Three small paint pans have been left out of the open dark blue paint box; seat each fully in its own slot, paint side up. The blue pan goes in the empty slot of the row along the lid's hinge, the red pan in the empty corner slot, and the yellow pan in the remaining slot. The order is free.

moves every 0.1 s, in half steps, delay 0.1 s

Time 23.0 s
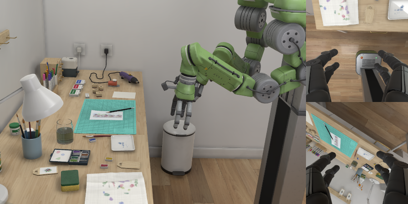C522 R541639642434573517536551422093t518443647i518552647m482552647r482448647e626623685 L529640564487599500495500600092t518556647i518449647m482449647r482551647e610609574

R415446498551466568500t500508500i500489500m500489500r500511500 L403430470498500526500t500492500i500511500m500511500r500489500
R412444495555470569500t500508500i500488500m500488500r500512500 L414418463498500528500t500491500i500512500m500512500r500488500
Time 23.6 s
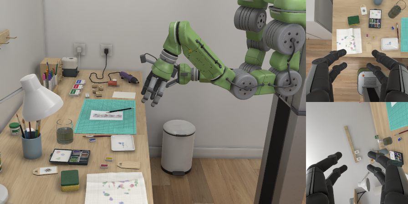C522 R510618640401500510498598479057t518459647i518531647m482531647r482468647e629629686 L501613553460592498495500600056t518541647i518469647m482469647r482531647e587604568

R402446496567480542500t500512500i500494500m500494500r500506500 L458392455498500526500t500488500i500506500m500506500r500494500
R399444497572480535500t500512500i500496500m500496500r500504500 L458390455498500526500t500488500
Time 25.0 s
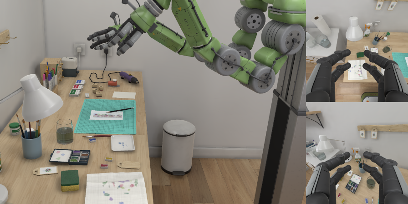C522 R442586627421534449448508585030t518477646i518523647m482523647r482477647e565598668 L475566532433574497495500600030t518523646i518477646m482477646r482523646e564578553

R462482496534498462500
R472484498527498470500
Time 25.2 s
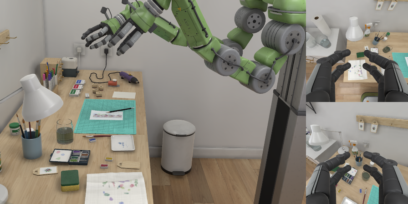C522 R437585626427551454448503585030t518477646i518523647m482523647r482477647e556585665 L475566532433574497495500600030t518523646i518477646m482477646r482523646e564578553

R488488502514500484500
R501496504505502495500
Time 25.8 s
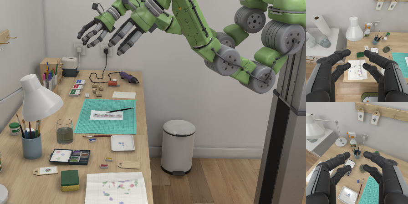C522 R435584626434563460448500585030t518477646i518523647m482523647r482477647e549571663 L475566532433574497495500600030t518523646i518477646m482477646r482523646e564578553

L501498504
L503498505
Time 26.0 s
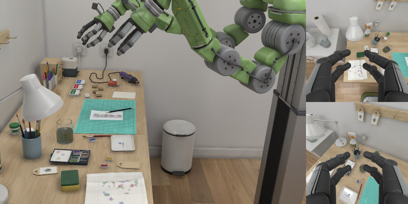C522 R434584626434563460448500585030t518477646i518523647m482523647r482477647e548571663 L475566532433574497495500600030t518523646i518477646m482477646r482523646e564578553

hold
hold
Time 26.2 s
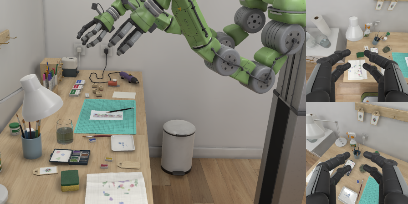C522 R434584626434563460448500585030t518477646i518523647m482523647r482477647e548571663 L475566533433574497495500600030t518523646i518477646m482477646r482523646e564578553

hold
hold
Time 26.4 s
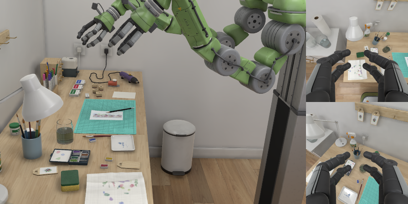C522 R434584626434563460448500585030t518477646i518523647m482523647r482477647e548571663 L475566533433574497495500600030t518523646i518477646m482477646r482523646e564578553

R504502501 L502500502
R504506501e494512499 L502506502
R504512503e492520499 L504514503
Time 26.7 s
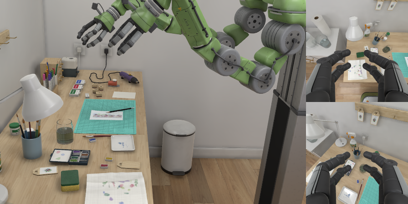C522 R435584626434563460448500585030t518477646i518523647m482523647r482477647e548571663 L475566533433574497495500600030t518523646i518477646m482477646r482523646e564578553

R502520502e494522501 L504520501
R502526502e496524499 L502524500
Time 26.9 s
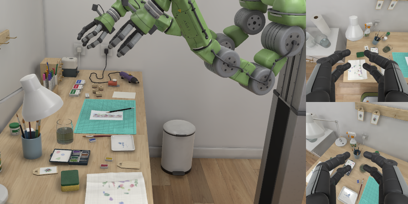C522 R435586626434563460448500585030t518477646i518523647m482523647r482477647e548574663 L475568533433574497495500600030t518523646i518477646m482477646r482523646e564580553

R504532503e496532499 L502530502
R504538503e496538499 L504538503
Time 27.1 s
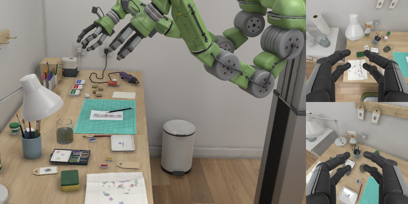C522 R434589626434563460448500585030t518477646i518523647m482523647r482477647e548576663 L475571532433574497495500600030t518523646i518477646m482477646r482523646e564583553

R504544503e496544499 L504542503e496546499
R504548503e496548499 L504548503e496550499
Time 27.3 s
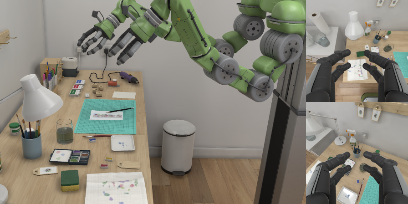C522 R435593626434563460448500585030t518477646i518523647m482523647r482477647e548581663 L475575533433574497495500600030t518523646i518477646m482477646r482523646e564587553

R504554503e496552499 L502552502e498554500
R502558500e496554499 L502558502e500556502
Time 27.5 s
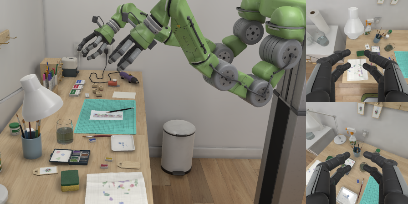C522 R435599626434563460448500585030t518477646i518523647m482523647r482477647e548586663 L475581533433574497495500600030t518523646i518477646m482477646r482523646e564593553

R502556500e496552499 L504556503e500556502
R504548503e496546499 L504548503e498548500
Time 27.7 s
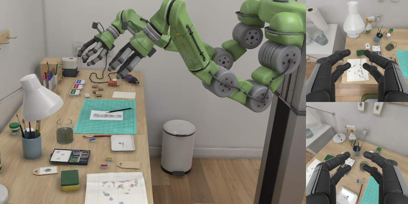C522 R434605626434563460448500585030t518477646i518523647m482523647r482477647e548592663 L475587533433574497495500600030t518523646i518477646m482477646r482523646e565599553

R504540503e496540499 L504540503e496542499
R504540503e496540499 L504538503e496542499
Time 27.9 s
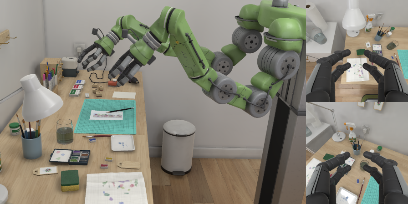C522 R434611626434563460448500585030t518477646i518523647m482523647r482477647e548598663 L475593533433574497495500600030t518523646i518477646m482477646r482523646e565605553

R504542501e496542499 L502540500e496542499
R504540503e496540499 L502540500e496540499
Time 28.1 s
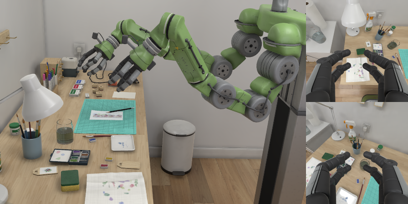C522 R435615626434563460448500585030t518477646i518523647m482523647r482477647e548602663 L476597533433574497495500600030t518523646i518477646m482477646r482523646e565609553

R502540502e496538499 L502540502e498540500
R502538502e496538499 L504538503e498540502
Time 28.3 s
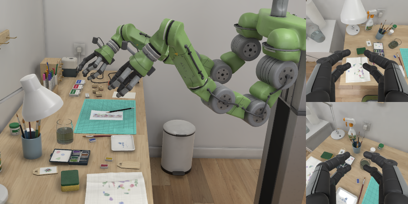C522 R435620626434563460448500585030t518477646i518523647m482523647r482477647e548607663 L475602532433574497495500600030t518523646i518477646m482477646r482523646e565614553

R504538501e496538499 L504538503e498540500
R504536501e496538499 L502536502e498538500
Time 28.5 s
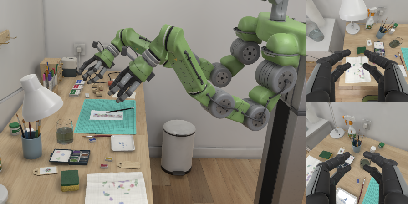C522 R434625626434563460448500585030t518477646i518523647m482523647r482477647e548611663 L475607533433574497495500600030t518523646i518477646m482477646r482523646e565618553

R504534503e496536499 L502534500e496536499
R502534502e496534499 L504534503e496536499
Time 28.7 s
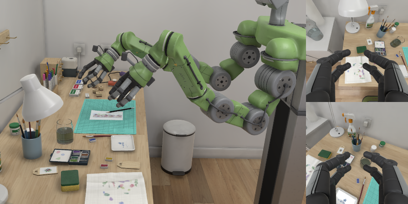C522 R435629626434563460448500585030t518477646i518523647m482523647r482477647e548616663 L475611533433574497495500600030t518523646i518477646m482477646r482523646e565623553

R502536502e496534499 L504536503e498538500
R504534501e496534499 L502534502e498534500
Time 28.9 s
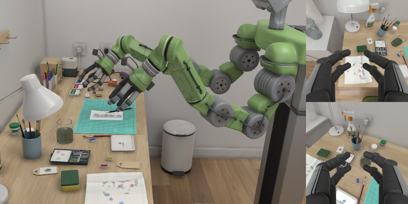C522 R435633626434563460448500585030t518477646i518523647m482523647r482477647e548620663 L475615533433574497495500600030t518523646i518477646m482477646r482523646e565627553

R504530503e496532499 L502530500e496532499
R504532503e496532499 L502532500e498534500
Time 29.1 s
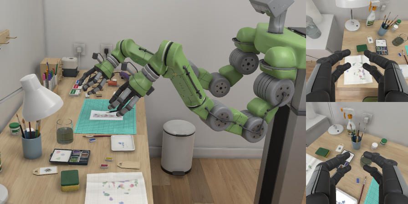C522 R435637626434563460448500585030t518477646i518523647m482523647r482477647e548624663 L475619533433574497495500600030t518523646i518477646m482477646r482523646e565630553

R502532502e496532499 L502532502e498534500
R502532500e496532499 L504532503e498534500
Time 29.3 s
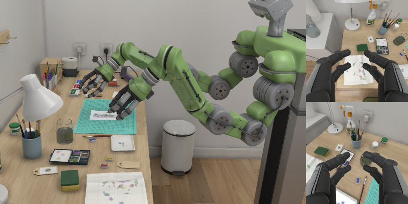C522 R435640626434563460448500585030t518477646i518523647m482523647r482477647e548627663 L475622532433574497495500600030t518523646i518477646m482477646r482523646e565634553

R502532500e496532499 L504532503e498534500
R504532503e496532499 L502532500e498534500
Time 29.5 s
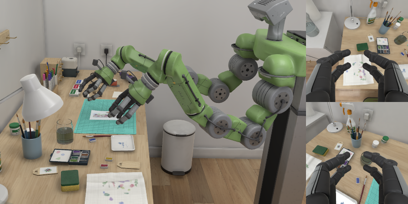C522 R435644626434563460448500585030t518477646i518523647m482523647r482477647e548631663 L475626533433574497495500600030t518523646i518477646m482477646r482523646e565638553

R504532503e496532499 L502532502e498534500
R502530502e496532499 L502530502e498532500
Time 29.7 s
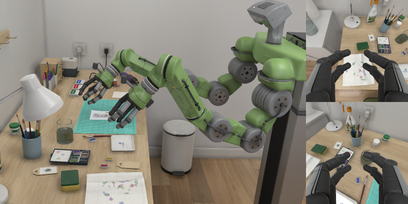C522 R435648626434563460448500585030t518477646i518523647m482523647r482477647e548635663 L475630533433574497495500600030t518523646i518477646m482477646r482523646e565642553

R502530500e496530499 L502528502e496532499
R504530501e498530500 L502530502e498532500
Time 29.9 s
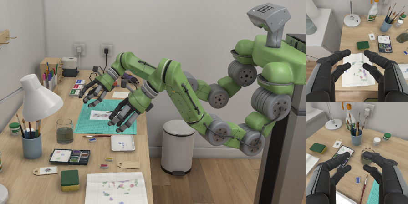C522 R435652626434563460448500585030t518477646i518523647m482523647r482477647e548638663 L475634533433574497495500600030t518523646i518477646m482477646r482523646e565645553

R504530503e498530500 L504530501e498530500
R502528502e496528499 L504528501e498530500
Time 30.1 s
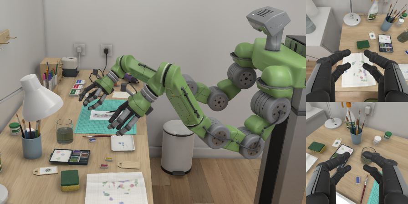C522 R435655626434563460448500585030t518477646i518523647m482523647r482477647e548642663 L475637533433574497495500600030t518523646i518477646m482477646r482523646e564649553

R502528502e496528499 L502528502e498530500
R502528500e496528499 L502528502e498530500
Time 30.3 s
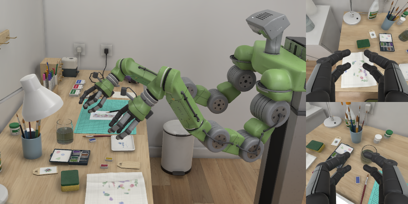C522 R435658626434563460448500585030t518477646i518523647m482523647r482477647e548645663 L476640533433574497495500600030t518523646i518477646m482477646r482523646e565652553

R502528500e496528499 L502528502e498530500
R504526501e496528499 L502526500e496530499
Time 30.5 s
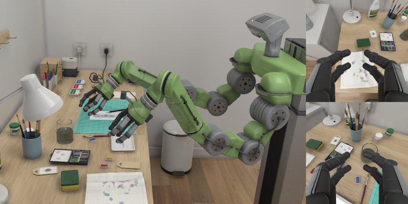C522 R435662626434563460448500585030t518477646i518523647m482523647r482477647e548648663 L475643533433574497495500600030t518523646i518477646m482477646r482523646e565655553

R504530503e498530500 L502530500e496532499
R502530502e496530499 L504530501e498530500
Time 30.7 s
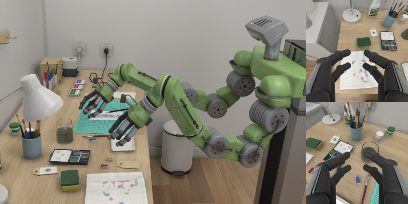C522 R435665626434563460448500585030t518477646i518523647m482523647r482477647e548651663 L475647533433574497495500600030t518523646i518477646m482477646r482523646e564658553

R502528502e496528499 L502526502e498528500
R504528501e498528500 L502526502e498530500
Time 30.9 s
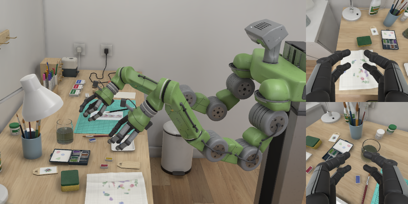C522 R435668626434563460448500585030t518477646i518523647m482523647r482477647e548655663 L475650533433574497495500600030t518523646i518477646m482477646r482523646e564662553

R504530501e496530499 L502528502e498530500
R502526502e496528499 L502528502e498530500
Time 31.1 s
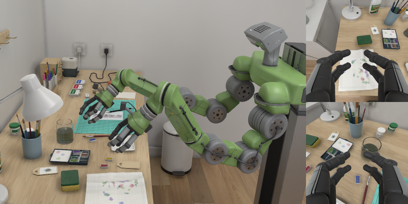C522 R435671626434563460448500585030t518477646i518523647m482523647r482477647e548658663 L475653533433574497495500600030t518523646i518477646m482477646r482523646e564665553

R502526502e496526499 L502528502e498530500
R502526502e496526499 L504526501e498528500
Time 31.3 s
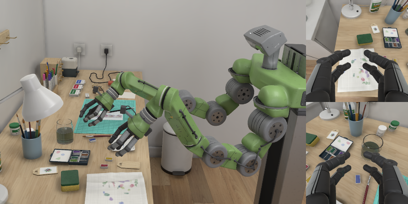C522 R435674626434563460448500585030t518477646i518523647m482523647r482477647e548661663 L475657533433574497495500600030t518523646i518477646m482477646r482523646e564668553

R502526500e496528499 L504524501e498528500
R502526500e496528499 L502524500e498528500
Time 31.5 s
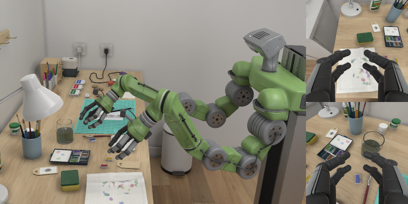C522 R435678626434563460448500585030t518477646i518523647m482523647r482477647e548664663 L475660533433574497495500600030t518523646i518477646m482477646r482523646e564671553

R502524500e496526499 L502524502e498526500
R502518502e496522499 L502518502e496522499
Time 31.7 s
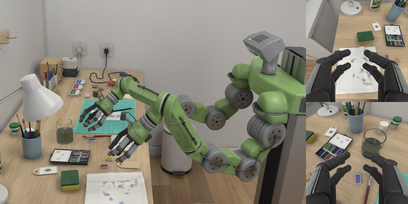C522 R435681626434563460448500585030t518477646i518523647m482523647r482477647e548668663 L476662533433574497495500600030t518523646i518477646m482477646r482523646e564674553

R504512503e496514499 L502510502e496514499
Re496506499 L502504502e498506500
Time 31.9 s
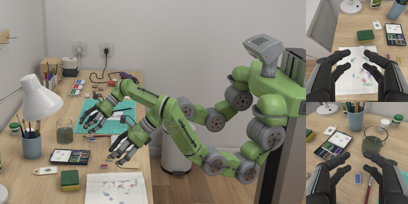C522 R435683626434563460448500585030t518477646i518523647m482523647r482477647e548670663 L475665533433574497495500600030t518523646i518477646m482477646r482523646e564677553

Re496502499 Le498502500
hold
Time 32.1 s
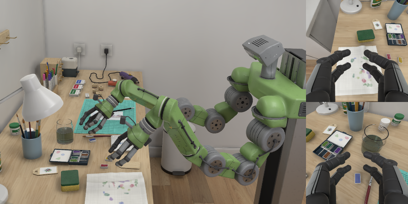C522 R435683626434563460448500585030t518477646i518523647m482523647r482477647e548671663 L475665533433574497495500600030t518523646i518477646m482477646r482523646e564677553

L502500500
hold
Rt500501500i500498500m500498500r500502500
R504510503t500502499i500496499m500496499r500504499
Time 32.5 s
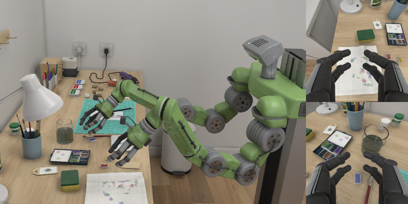C522 R435683626434563460448500585030t518477646i518523647m482523647r482477647e548671663 L475666533433574497495500600030t518523646i518477646m482477646r482523646e564678553

R507522505t500501500i500499500m500499500r500501500
R509534507500498500500t500502500i500498500m500498500r500502500
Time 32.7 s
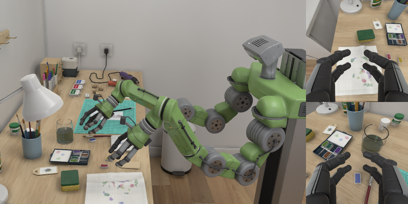C522 R435684626434563460448500585027t518478646i518521646m482521646r482479646e548672663 L475666533433574497495500600030t518523646i518477646m482477646r482523646e564678553

R509538507t500505499i500493498m500493498r500507498
R507540505t500499500i500499500m500499500r500501500
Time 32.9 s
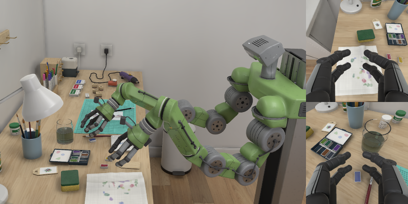C522 R436688627434563459448500585026t518479646i518521646m482521646r482479646e549675663 L475666533433574497495500600030t518523646i518477646m482477646r482523646e564678553

R506534503t500499501i500501501m500501501r500499501
R504524503
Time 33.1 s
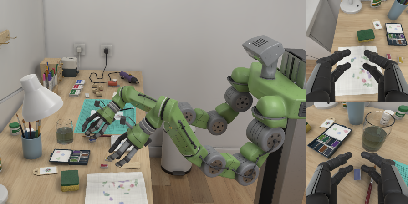C522 R436693627434563459447500585020t518481646i518517645m482517645r482483645e550678664 L475666533433574497495500600030t518523646i518477646m482477646r482523646e564678553

R504514503i500500501m500500501r500500501
R502506502t500505500i500495500m500495500r500505500
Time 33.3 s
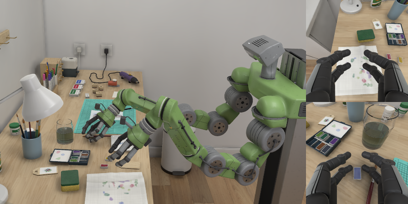C522 R437695627434563459447500585024t518479647i518519647m482519647r482481647e551680664 L475666533433574497495500600030t518523646i518477646m482477646r482523646e564678553

R502504500t500506500m500494500
Rt500506500i500494500m500494500r500506500
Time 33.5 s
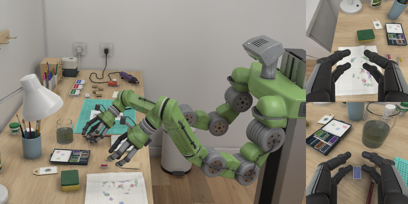C522 R437696627434563459447500585022t518480647i518518647m482518647r482482647e551680664 L475666533433574497495500600030t518523646i518477646m482477646r482523646e564678553

Rt500501499i500498499m500498499r500502499
Rt500503498i500494498m500493497r500507497
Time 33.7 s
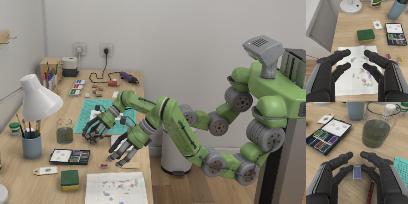C522 R437697627434563459447500585014t518485647i518515647m482516647r482484647e551680664 L475666533433574497495500600030t518523646i518477646m482477646r482523646e564678553

Rt500505497i500492496m500489495r500511495
hold
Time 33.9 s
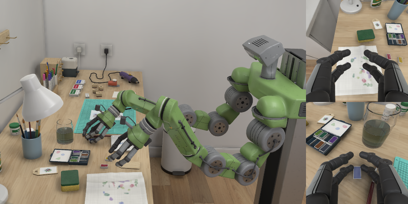C522 R437697627434563459447500585011t518485646i518513646m482516647r482484647e551680664 L475666533433574497495500600030t518523646i518477646m482477646r482523646e564678553

Rt500503499
hold
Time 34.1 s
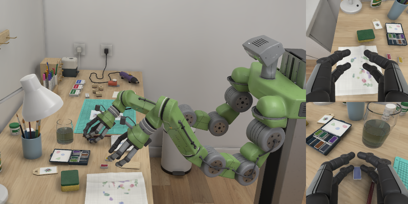C522 R437697627434563459447500585002t518489644i518507644m482515646r482485646e551680664 L475666533433574497495500600030t518523646i518477646m482477646r482523646e564678553

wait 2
R504498503
hold
